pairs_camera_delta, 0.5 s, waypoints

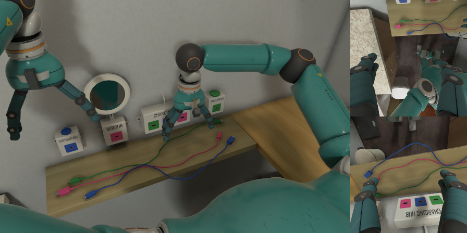R 40 39 781, 2 79 61, -96 19 -22, 126, tips 0 -75 146, 12 74 147, -12 74 147. L -237 12 510, 2 79 61, 96 -19 22, 126, tips 0 75 145, 12 -74 147, -12 -74 147. Base. Camera 641, -1 -79 -62

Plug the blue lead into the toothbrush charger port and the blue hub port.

R: position x=+0 y=+1 z=-3 rotation rx=+0.1 ry=-0.1 rz=+0.0 | L: position x=+1 y=+1 z=-3 rotation rx=+0.1 ry=+0.0 rz=+0.1 | base forward=+33 left=-5 turn_left=+0.9
